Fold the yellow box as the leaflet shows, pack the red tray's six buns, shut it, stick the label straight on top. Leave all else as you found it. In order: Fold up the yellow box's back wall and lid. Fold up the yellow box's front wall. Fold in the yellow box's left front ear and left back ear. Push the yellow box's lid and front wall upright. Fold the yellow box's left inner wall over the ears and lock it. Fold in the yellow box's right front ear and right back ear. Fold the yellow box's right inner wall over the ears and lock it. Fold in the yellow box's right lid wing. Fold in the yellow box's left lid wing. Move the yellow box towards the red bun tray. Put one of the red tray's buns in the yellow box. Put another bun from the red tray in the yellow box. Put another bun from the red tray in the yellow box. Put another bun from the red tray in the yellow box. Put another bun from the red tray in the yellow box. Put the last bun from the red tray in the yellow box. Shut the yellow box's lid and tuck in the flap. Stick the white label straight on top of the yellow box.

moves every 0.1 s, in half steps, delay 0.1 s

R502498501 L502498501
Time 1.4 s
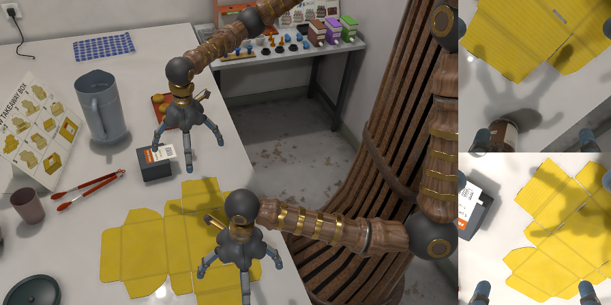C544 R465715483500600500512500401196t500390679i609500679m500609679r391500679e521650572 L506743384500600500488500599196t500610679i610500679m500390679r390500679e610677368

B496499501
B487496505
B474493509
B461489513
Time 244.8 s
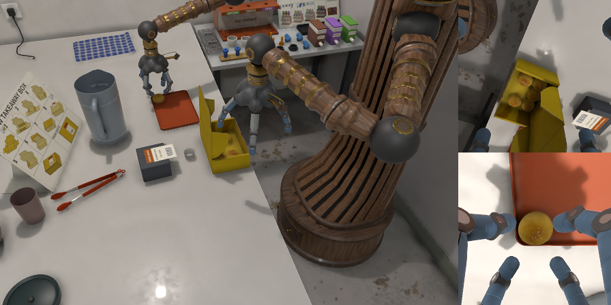C544 R417753623500600500454500411067t500457679i543500679m500543679r457500679e509661669 L520698487498600506490505401196t500609679i610500679m500390679r390500679e595646412

hold
hold
hold
R504498497
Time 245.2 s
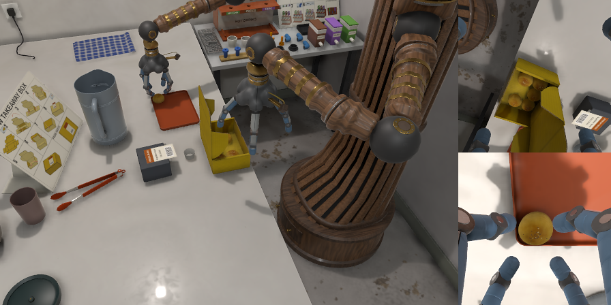C544 R417753622500600500454500411067t500457679i543500679m500543679r457500679e509661669 L520698487498600506490505401196t500609679i610500679m500390679r390500679e595646412

hold
hold
hold
R500520500t500501500i498500500m500497499r503500499
R500542500t500502500r504500499
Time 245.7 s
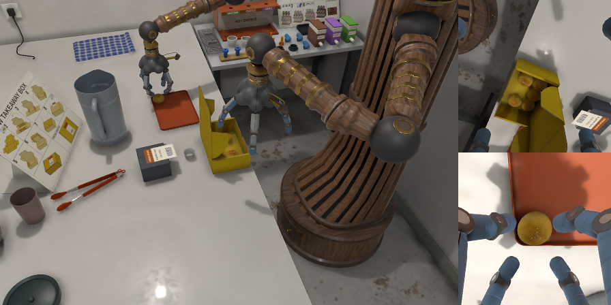C544 R417753622500600500454500411067t500457679i543500679m500543679r457500679e509661669 L520698487498600506490505401196t500609679i610500679m500390679r390500679e595646412

R503544499t500500501i500499500m500499500r501500500
R506534496t500501499i498500499m500498499r503500499
R518520491t500501500i499500500m500500501r499500500
R527510486t500503499i497500499m500498499r502500499
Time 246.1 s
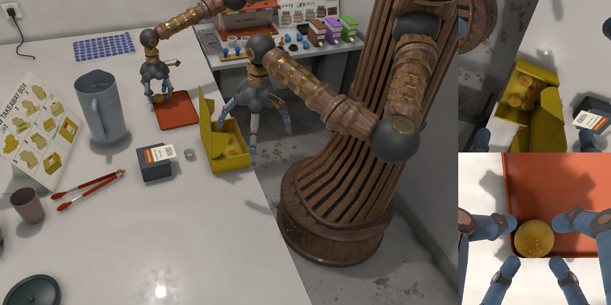C544 R417762622500600500454500411064t500457679i542500678m500541678r460500678e509665665 L520698487498600506490505401196t500609679i610500679m500390679r390500679e595646412

R525512490t500502500i498500500r502500500
R518518491e498506490
R509512495m500499500
R504502497t500499501i501500501m500502501r497500501
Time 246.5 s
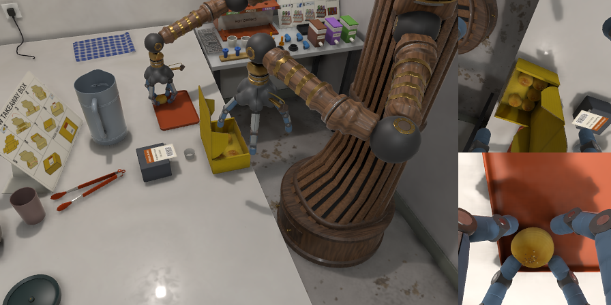C544 R422766619500600500454500411060t500460678i539500678m500539678r461500678e511667668 L520698487498600506490505401196t500609679i610500679m500390679r390500679e595646412

hold
Rt500504501i497500501m500497501r503500501
Rt500505500i496500500
Rt500506500i495500500
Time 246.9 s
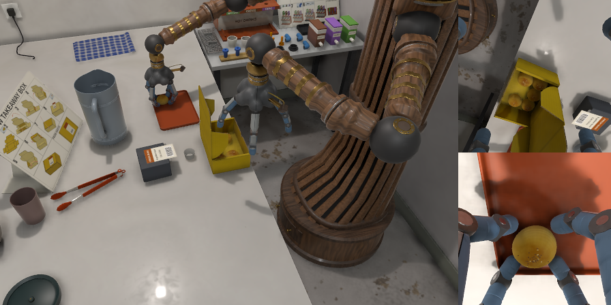C544 R422766619500600500454500411061t500460679i540500679m500540678r460500679e511667668 L520698487498600506490505401196t500609679i610500679m500390679r390500679e595646412

Rt500504500i496500500m500495500r504500500
Rt500503499i496500499m500497499r504500499
Ri496500499m500496499r505500499
Rt500503499i496500499
hold
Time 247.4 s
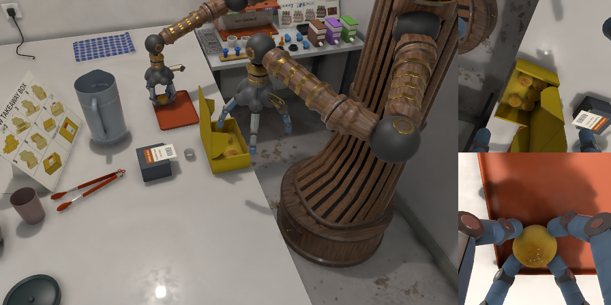C544 R422766619500600500454500411048t500467678i534500678m500534678r466500679e511667668 L520698487498600506490505401196t500609679i610500679m500390679r390500679e595646412

R502498501
Rm500498499r502500499
Rm500498500
Ri499500500m500499500
Rr501500500
R504496502i500500499
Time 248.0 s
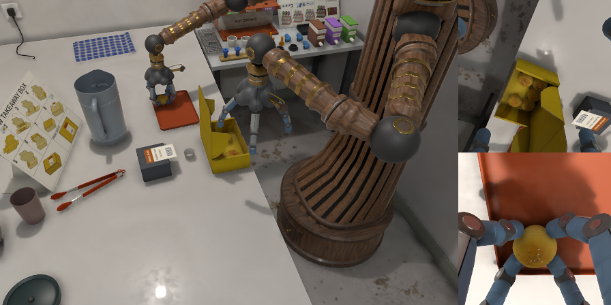C544 R422766619500600500454500411045t500468678i532500678m500533678r468500678e511667667 L520698487498600506490505401196t500609679i610500679m500390679r390500679e595646412

Ri500500499
Ri501500500
Rt500499500
Rr500501500
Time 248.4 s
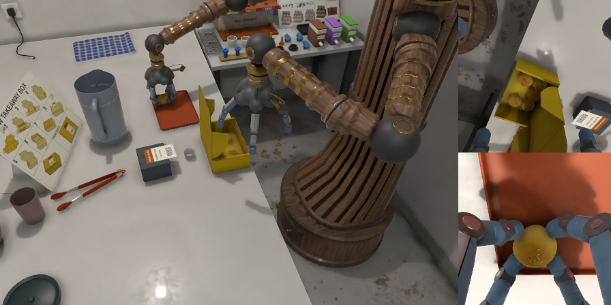C544 R422766619500600500454500411045t500468678i533500678m500533678r468500679e511667668 L520698487498600506490505401196t500609679i610500679m500390679r390500679e595646412

R502494501i499500500
R502472501
R504448500t500501500i498500500r501500500
R523436493500502500500
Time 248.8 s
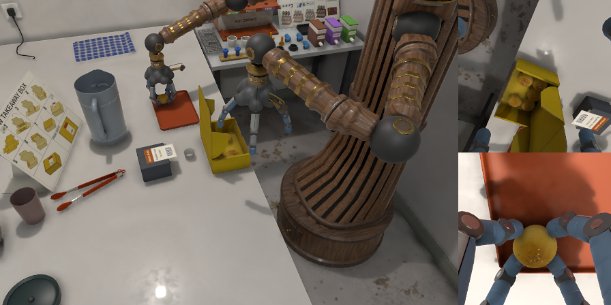C544 R422764619500600500455500411046t500467678i533500679m500533678r468500679e511666669 L520698487498600506490505401196t500609679i610500679m500390679r390500679e595646412

R543436483
R568454473e516488541
R589476460499500502500e523500544
R600488457499502502500e524510538
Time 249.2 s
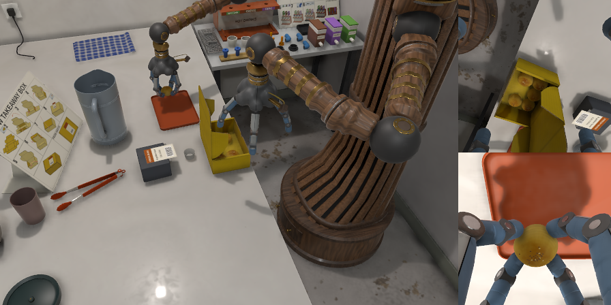C544 R430752616499600500454500411046t500468678i532500679m500533678r468500679e514662678 L520698487498600506490505401196t500609679i610500679m500390679r390500679e595646412

R602488457497502501500e524512533
R600488457e521512525
R600488457498500499500e517514519
R603488456500502500500e516514514
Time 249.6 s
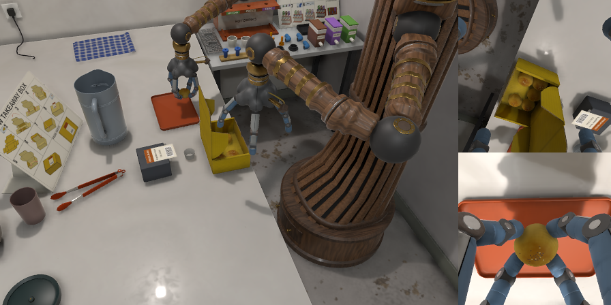C544 R452749606496600499453497412046t500468678i532500679m500533678r468500679e520664688 L520698487498600506490505401196t500609679i610500679m500390679r390500679e595646412

R603488456500502500500e512514508
R600488457499500502500e511514505
R600488457497500501500e508516502
R600488457498502499500e504518495
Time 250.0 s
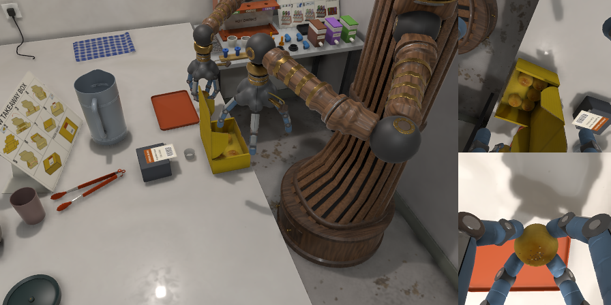C544 R474746597494600499452496412046t500468678i532500679m500533678r468500679e524667692 L520698487498600506490505401196t500609679i610500679m500390679r390500679e595646412

R597488453500502500500e498518486
R583490437499502502500e486522465
R564492420498502504500e472522442
R554494408497502505500e465522428
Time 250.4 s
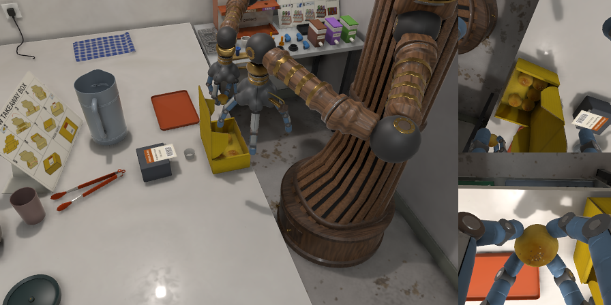C544 R494744586492600498451494413046t500468678i532500679m500533678r468500679e523671689 L520698487498600506490505401196t500609679i610500679m500390679r390500679e595646412

R548494403497502505500e462520416
R536494400501500503500e458516401
R523496396504500502500e457510389
R511498397503500499500e463506385
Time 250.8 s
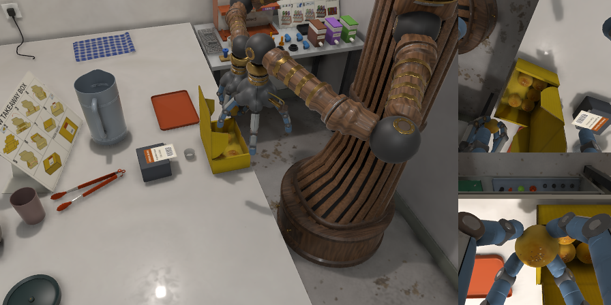C544 R504742565488599498450492414046t500468678i532500679m500533678r468500679e515675670 L520698487498600506490505401196t500609679i610500679m500390679r390500679e595646412

R499500400503500495500e470502391
R474504406499500488500e478500401
R454508419497498483500e486498418
R464504454497498488500
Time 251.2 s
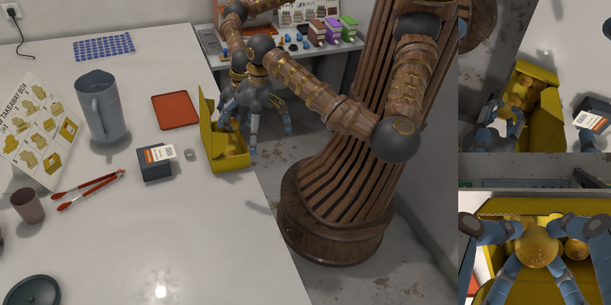C544 R504743542493600501449497414046t500468678i532500679m500533678r468500679e508675646 L520698486498600506490505401196t500609679i610500679m500390679r390500679e595646412

R488500488
hold
hold
hold
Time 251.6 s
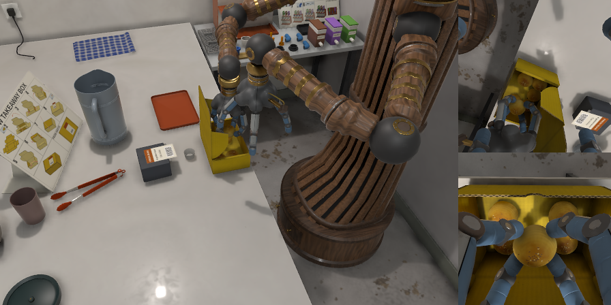C544 R500744536499600500450500413046t500468678i532500679m500533678r468500679e508675640 L520698487498600506490505401196t500609679i610500679m500390679r390500679e595645412

hold
R499500502
R498500504
hold
